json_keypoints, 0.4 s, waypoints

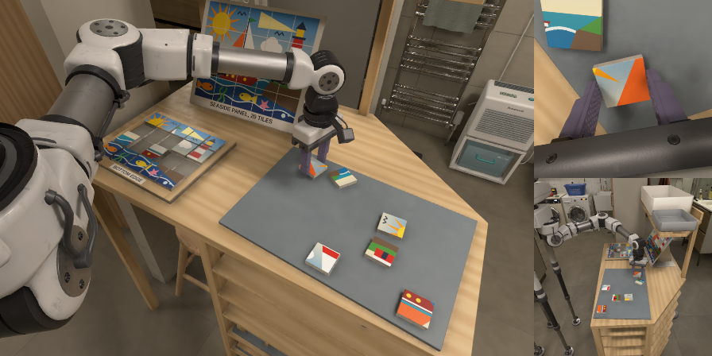R 773 -71 32, 0 0 -100, -95 30 0, 47. Base. Camera 222 -266 539, 62 36 -69, 50 -87 -1
{"arm": {"points": [773.5, -71.4, 152.1, 805.2, -81.4, 32.0, 741.0, -61.3, 32.3]}, "base": [0.0, 0.0, 0.000]}

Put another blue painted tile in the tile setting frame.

{"arm": {"points": [752.6, 32.9, 172.7, 783.5, 37.1, 52.7, 721.6, 27.8, 52.7]}}
